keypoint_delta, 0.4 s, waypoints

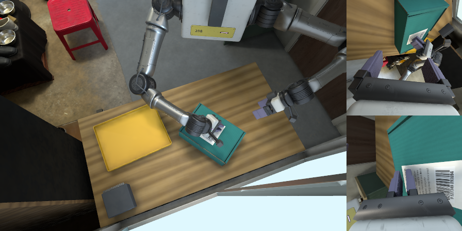R 201 997 313, 69 69 20, -46 64 -62, 12. L 367 899 358, -67 73 -11, -50 -56 -66, 93. Base. Camera 1111, -1 94 35, 100 2 0

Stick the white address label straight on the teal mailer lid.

R502508502500500500500500500 L499501500 B500500500
